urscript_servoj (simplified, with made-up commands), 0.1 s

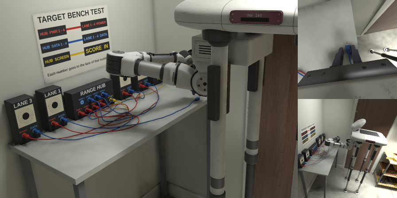R joints -24 99 93 136 -82 -58 -27, 485 -330 892, 1 -44 -90, -100 -2 0, 25. Torso joints 610. Base. Camera -333 999 1450, 61 -71 -35, -77 -63 -7
servoj([-0.4192, 1.7211, 1.6264, 2.3738, -1.4288, -1.0086, -0.4706])
rq_move(197)
set_torso([0.610])
set_base([0.000, 0.000, 0.0000])

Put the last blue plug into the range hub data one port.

servoj([-0.4190, 1.7023, 1.6566, 2.3708, -1.4049, -0.9965, -0.4452])
set_base([0.000, 0.000, -0.0001])
